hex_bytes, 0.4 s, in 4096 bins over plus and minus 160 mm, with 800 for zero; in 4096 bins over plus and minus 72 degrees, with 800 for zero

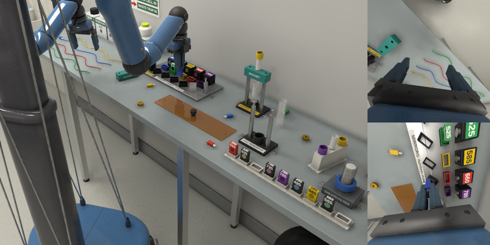R -15 715 1485, 2 100 0, 73 -1 69, 11. L -441 672 1601, 7 99 13, -97 4 24, 94. Base. Camera 824, 0 56 83, 100 0 0

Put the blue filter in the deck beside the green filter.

C6697F808800800800FFF800800800800800800000800800800
